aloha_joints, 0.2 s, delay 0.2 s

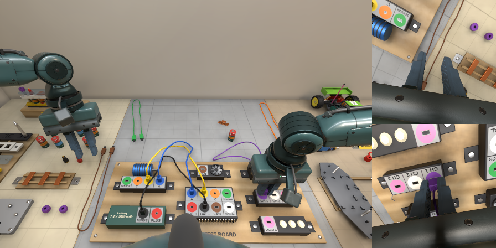R joints 106 52 -124 129 83 -67 76, 337 -202 856, 1 -1 -100, 0 100 -1, 12. L joints 113 52 -122 103 114 -81 58, 406 255 925, -25 -7 -97, -26 97 -1, 25. Torso joints 363. Base. Head 0 43. Camera 111 0 1296, 73 0 -68, 0 -100 0
[1.968, 0.908, -2.136, 1.799, 1.994, -1.414, 1.006, 0.23, 1.843, 0.905, -2.169, 2.256, 1.452, -1.175, 1.325, 0.11, 0.363, 0.000, 0.000, 0.000, 0.000, 0.752]

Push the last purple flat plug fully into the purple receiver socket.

[1.967, 0.905, -2.135, 1.795, 1.996, -1.415, 1.005, 0.23, 1.822, 0.900, -2.177, 2.245, 1.432, -1.160, 1.327, 0.00, 0.362, 0.000, 0.000, 0.000, 0.000, 0.752]
